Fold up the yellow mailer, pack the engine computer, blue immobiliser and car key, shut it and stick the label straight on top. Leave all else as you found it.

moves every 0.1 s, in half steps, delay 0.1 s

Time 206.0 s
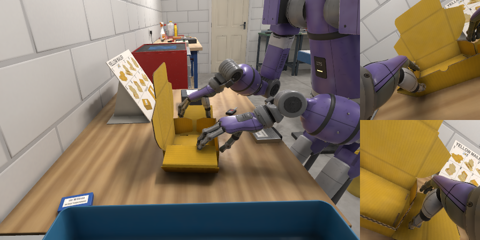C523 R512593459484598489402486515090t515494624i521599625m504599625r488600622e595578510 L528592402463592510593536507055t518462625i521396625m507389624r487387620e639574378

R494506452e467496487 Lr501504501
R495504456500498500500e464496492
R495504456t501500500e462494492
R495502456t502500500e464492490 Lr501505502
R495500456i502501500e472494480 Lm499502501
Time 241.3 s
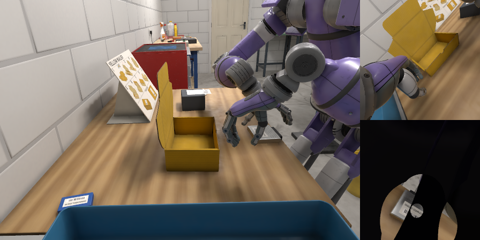C523 R576595447502600500600498502096t515471613i521622614m504622615r488623611e550555514 L541575383501600500592499460026t515474624i521433625m504433625r487433622e624559351

hold
hold
L502500500
R502498500 L502498500
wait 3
R501526504
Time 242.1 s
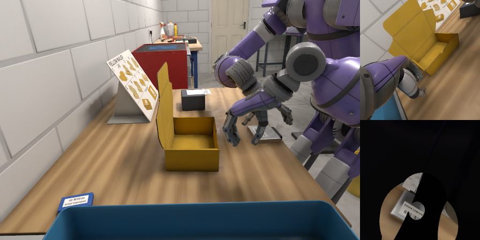C523 R576594447502600500600498502096t515471613i521622614m504622615r488623611e551555514 L541575383501600500592499460026t515474624i521433625m504433625r487433622e625559351

R499550508
R499550508
R500530502
R500514500
R500504500
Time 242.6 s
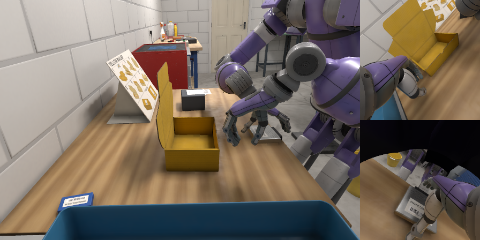C523 R576603448502600500600498502096t515471613i521622614m504622615r488623611e553557516 L541575383501600500592499460026t515474624i521433625m504433625r487433622e625559351

hold
hold
Rt500505503i500493505m500494504r500493505
Rt500511507i500487508m500488508r500487508
Rt500511507i500486509m500488508r500486508
Ri500487507m500488506r500487505
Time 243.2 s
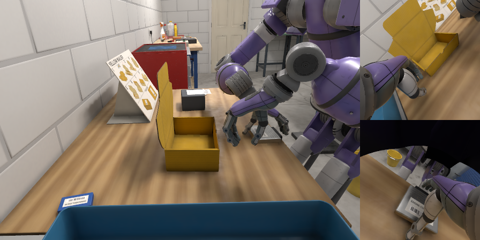C523 R576603448502600500600498502096t515476617i521615619m504617619r488616616e553557516 L541575383501600500592499460026t515474624i521433625m504433625r487433622e625559351

Rt500504502i500488504m500487503r500488503
Rt500508503i500489502m500488501
Rt500512503i500501499m500495500r500494500
Rt500503501i500504499
Rt500508502i500499500m500499500
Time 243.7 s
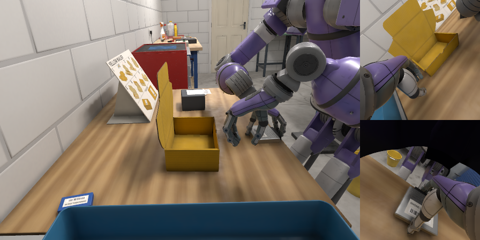C523 R576603448502600500600498502096t515487622i521601626m504599625r488598622e553557516 L541575383501600500592499460026t515474624i521433625m504433625r487433622e625559351

Ri500495501r500498500
Rt500513503i500489501m500493500r500497501
Rt500514504m500492500r500496501
Rt500515504i500491501m500492500
Rt500517504m500492500
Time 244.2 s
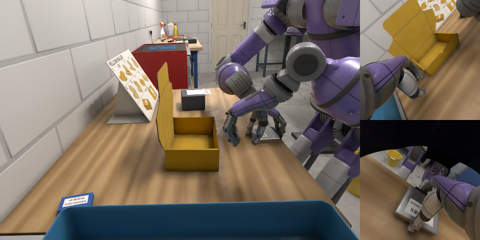C523 R576603448501600500600499502095t515487623i521597626m504598625r488598622e553557516 L541575383501600500592499460026t515474624i521433625m504433625r487433622e625559351

Rt500519504
Rt500520504i500491501
Rt499520504i500490501m500491500
Rt499521504i500489501m500490500
Rt499522504i500488502
hold
R500490500t500524504i500487502m500489500r500495501
R500462500t500525504i500486501
R498430498t499527504i499485501m500489500
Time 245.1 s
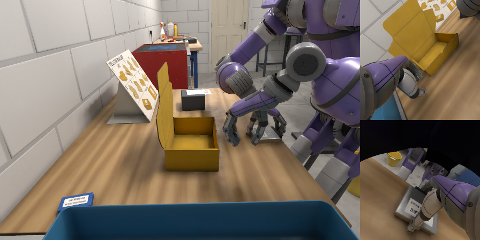C523 R576603448501600500600499502094t515489623i521597626m504598625r488598622e553557516 L541575383501600500592499460026t515474624i521433625m504433625r487433622e625559351

R498404498
R493400497500506500500t499529504i500484502m500488500
R481416495500516500500
R460444490500530498500t499531504i500482502
R439472486500544498500t499532504m501487500
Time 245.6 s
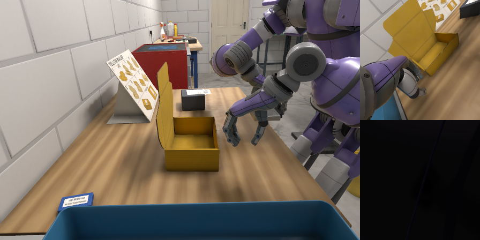C523 R573580447501600499600499495093t515489623i521597626m504597625r487598622e547551515 L541575383501600500592499460026t515474624i521433625m504433625r487433622e625559351

R424492482500554500500t498534504i500481502
R417500479500560500500
R417502479500560500500t499536504i499479502m500486500
R417504479500560502500
R417504479500560502500t499538503i499478501m500485499r501494500
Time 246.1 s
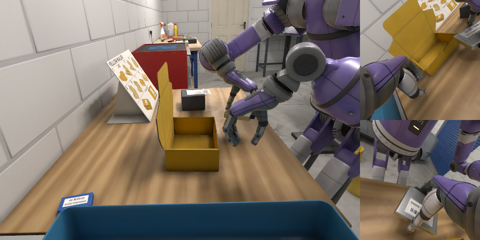C523 R555578443502600499587498451093t515489623i521597626m504597625r488598622e546548521 L541575383501600500592499460026t515474624i521433625m504433625r487433622e625559351

R415502480500562500500t500539503i500477501
R417502479500562500500
R417504479500562502500
R417504479500560502500
R419502479498560502500
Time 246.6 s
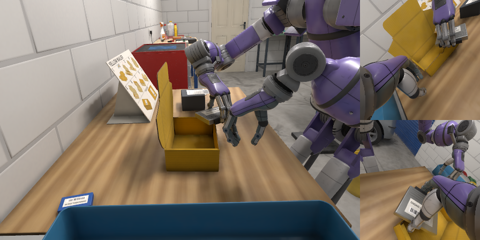C523 R533579437501600499547499412093t515489623i521597626m504597625r488598622e547547523 L541575383501600500592499460026t515474624i521433625m504433625r487433622e625559351

R417502479498562502500
R417502479500560502500r500493501e492496487
R432502483500550502500
R466500489500526502500
hold
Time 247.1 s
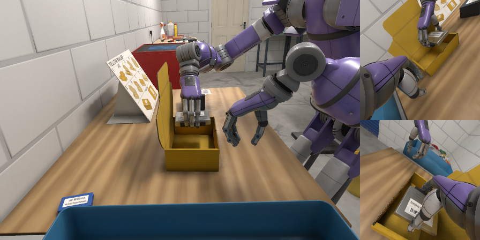C523 R512580432501600499497499400093t515489623i521597626m504597625r488597622e546547520 L541575383501600500592499460026t515474624i521433625m504433625r487433622e625559351

hold
hold
hold
R500532500
R500566500t499538503
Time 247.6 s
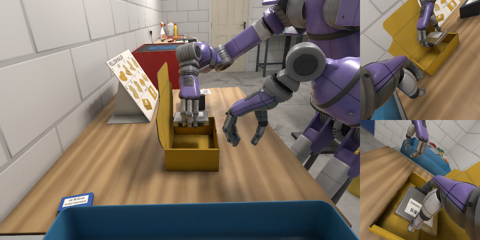C523 R510580432500600499493499400093t515489623i521597626m504597625r488597622e545547520 L541575383501600500592499460026t515474624i521433625m504433625r487433622e625559351

R502582500
R500574500
R502560500
R500542500
R500526500
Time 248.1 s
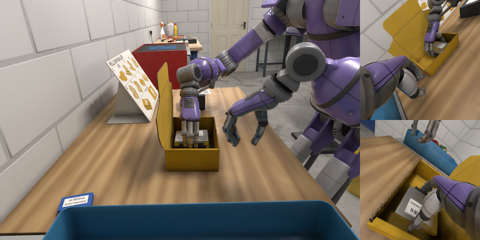C523 R511599432500600499494499400093t515489623i521596626m504597625r488597622e550553518 L541575383501600500592499460026t515474624i521433625m504433625r487433622e625559351

R500516500
R500508500
hold
hold
R500498500500500500500
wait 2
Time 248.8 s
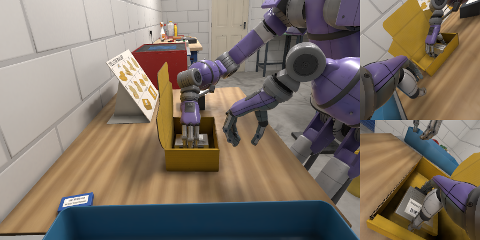C523 R510602432499600498494498400093t515489623i521596626m504596625r488597622e551554518 L541575383501600500592499460026t515474624i521433625m504433625r487433622e625559351

Rt499537504
R500500500t499532504i499481501m500488500r501495500
R500502500t499513503i500492501m500495500r500498500
R500504500t500501500i500501500m500501500r500501500
Rt500499499i500501500r500501500
Rt500499499i500502500m500502500r500502500
Rt500499499i500502500m500503500r500503500
hold
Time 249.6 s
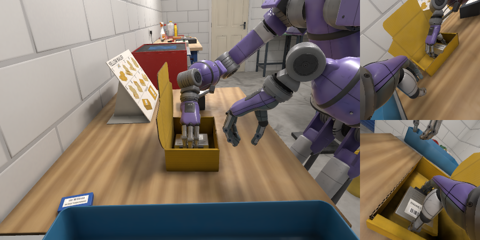C523 R510602432499600498494498400096t515486622i521599626m504597625r488599622e551554518 L541575383501600500592499460026t515474624i521433625m504433625r487433622e625559351

R500502502502500500500m500503500
Rt500501500m500504500
R500502500t500503502m500503501
Rt500504502m500503501
Rt500504502
hold
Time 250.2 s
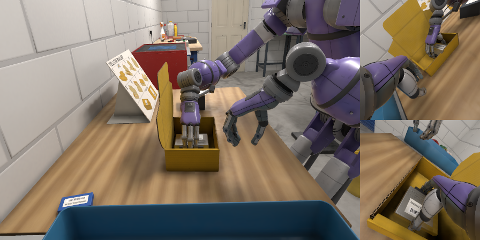C523 R510602432499600498494498400096t514487623i521600626m504600625r488601622e551554518 L541575383501600500592499460026t515474624i521433625m504433625r487433622e625559351

R500502498t500504501 L500500498t500502500i500498500m500498500r500497500
R500472498t500505502 L485500470500488500500t500508500i500492500m500492500r500491500
R500432498t500505502 L464500433500472500500t500513500i500487500m500487500r500487500
R498404498m500499500 L453500411500462500500t500516500i500484500m500484500r500486500
R500402502t501500500i500504499m500502499r500504500 L452500407500460502500t500517500i500483500m500483500r500484500
R505420517500510498500t500498500i500505499m500505500r500506500 L452500409500460502500t500518500i500483500m500483500r500482499
